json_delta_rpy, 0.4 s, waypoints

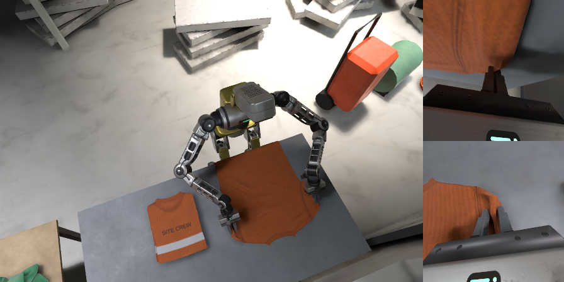R 584 -276 819, 64 1 -77, 0 -100 -1, 21. L 598 245 819, 64 0 -77, 0 100 1, 3. Base. Camera 799 -421 2430, -44 13 -89, 35 94 -4

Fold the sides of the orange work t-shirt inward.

{"right": {"position": {"x": 0.2, "y": -1.3, "z": -3.0}, "rotation": {"roll": -0.7, "pitch": 0.1, "yaw": 0.1}, "grip": 0.00}, "left": {"position": {"x": 0.1, "y": 1.0, "z": -3.0}, "rotation": {"roll": 0.2, "pitch": 0.3, "yaw": 0.1}, "grip": 0.00}, "base": {"forward": -0.1, "left": 0.0, "turn_left": 0.0}}
